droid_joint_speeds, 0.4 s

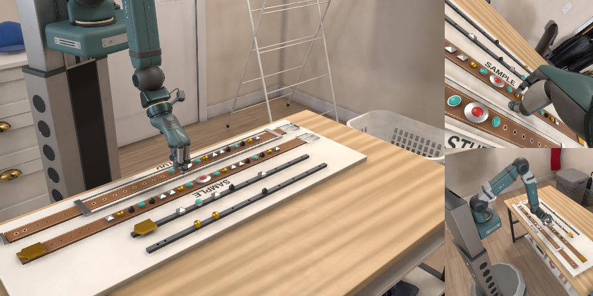R joints 24 53 119 -30 0, 519 -187 786, 1 0 -100, 91 -41 1, 10, tips 16 29 124, 16 64 124, 7 44 72. Torso joints 682. Base. Camera 1165 -978 1382, -48 74 -47, 84 55 0

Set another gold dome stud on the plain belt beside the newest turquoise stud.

[0.01, 0.25, -0.83, 0.58, -0.01, 0.89, -0.001, -0.003, 0.002, -0.001, 0.005, 0.002, -0.002, 0.000, 0.006, 0.000, 0.000, 0.000, 0.000]
